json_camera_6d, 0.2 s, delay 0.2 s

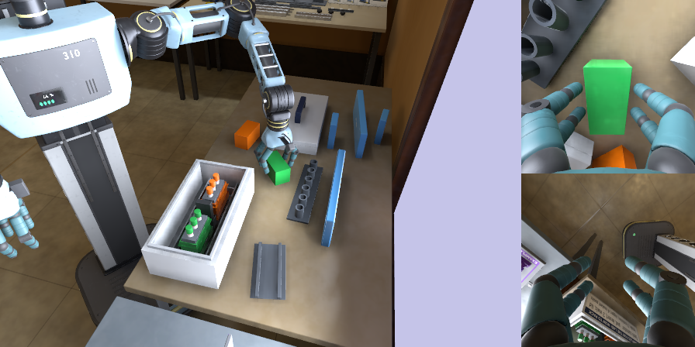R -466 123 681, 0 75 67, -56 -55 62, 41, tips 19 -29 131, 19 29 131, -19 29 131, -19 -29 131. L 47 -33 1071, 0 75 66, -91 26 -31, 63, tips 18 39 131, 19 -39 131, -19 -39 131, -19 39 131. Base. Camera 735, 0 -75 -66
{"right": {"position": [-0.466, 0.123, 0.681], "rotation": [-0.832, 0.368, -0.416, -0.556, -0.554, 0.620], "gripper": 0.041, "thumb": [0.019, -0.029, 0.131], "index": [0.019, 0.029, 0.131], "middle": [-0.019, 0.029, 0.131], "ring": [-0.019, -0.029, 0.131]}, "left": {"position": [0.047, -0.033, 1.071], "rotation": [0.405, 0.605, -0.686, -0.914, 0.264, -0.306], "gripper": 0.063, "thumb": [0.018, 0.039, 0.131], "index": [0.019, -0.039, 0.131], "middle": [-0.019, -0.039, 0.131], "ring": [-0.019, 0.039, 0.131]}, "base": [0.000, 0.000, 0.000]}

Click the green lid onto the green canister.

{"right": {"position": [-0.466, 0.123, 0.681], "rotation": [-0.831, 0.368, -0.416, -0.556, -0.554, 0.620], "gripper": 0.041, "thumb": [0.019, -0.029, 0.131], "index": [0.019, 0.029, 0.131], "middle": [-0.019, 0.029, 0.131], "ring": [-0.019, -0.029, 0.131]}, "left": {"position": [0.046, -0.032, 1.071], "rotation": [0.396, 0.614, -0.683, -0.918, 0.261, -0.298], "gripper": 0.040, "thumb": [0.018, 0.027, 0.131], "index": [0.019, -0.027, 0.131], "middle": [-0.019, -0.027, 0.131], "ring": [-0.019, 0.027, 0.131]}, "base": [0.000, 0.000, 0.000]}
